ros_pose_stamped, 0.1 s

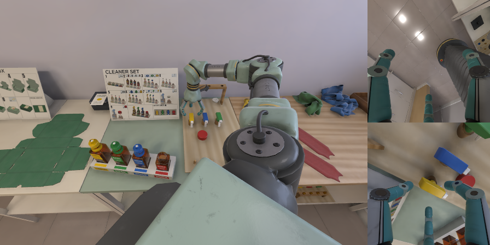R 403 -559 109, 0 1 -100, -65 76 0, 72, tips 0 -44 146, 38 22 146, -38 22 146. L 304 429 349, 0 0 -100, 50 -87 0, 142, tips 0 82 147, 71 -41 147, -71 -41 147. Base. Head -52 47. Camera 73 -63 659, 41 -53 -74, -79 -61 0
right_pose: {position: {x: 0.4030, y: -0.5592, z: 0.1093}, orientation: {x: -0.344, y: 0.939, z: 0.003, w: 0.002}}
right_gripper: {position: 0.0725}
right_thumb: {thumb_x: 0.0000, thumb_y: -0.0442, thumb_z: 0.1461}
right_index: {index_x: 0.0385, index_y: 0.0219, index_z: 0.1462}
right_middle: {middle_x: -0.0384, middle_y: 0.0220, middle_z: 0.1465}
left_pose: {position: {x: 0.3040, y: 0.4286, z: 0.3490}, orientation: {x: -0.966, y: -0.259, z: 0.002, w: 0.000}}
left_gripper: {position: 0.1421}
left_thumb: {thumb_x: 0.0000, thumb_y: 0.0820, thumb_z: 0.1466}
left_index: {index_x: 0.0711, index_y: -0.0410, index_z: 0.1465}
left_middle: {middle_x: -0.0711, middle_y: -0.0410, middle_z: 0.1465}
base: {forward: 0.0000, left: 0.0000, turn_left: 0.000}
head: {pan: -0.909, tilt: 0.826}

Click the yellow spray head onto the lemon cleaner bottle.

right_pose: {position: {x: 0.4031, y: -0.5589, z: 0.1039}, orientation: {x: -0.344, y: 0.939, z: 0.003, w: 0.002}}
right_gripper: {position: 0.0731}
right_thumb: {thumb_x: 0.0000, thumb_y: -0.0444, thumb_z: 0.1461}
right_index: {index_x: 0.0384, index_y: 0.0217, index_z: 0.1462}
right_middle: {middle_x: -0.0382, middle_y: 0.0218, middle_z: 0.1465}
left_pose: {position: {x: 0.3040, y: 0.4285, z: 0.3490}, orientation: {x: -0.966, y: -0.259, z: 0.002, w: 0.000}}
head: {pan: -0.907, tilt: 0.826}
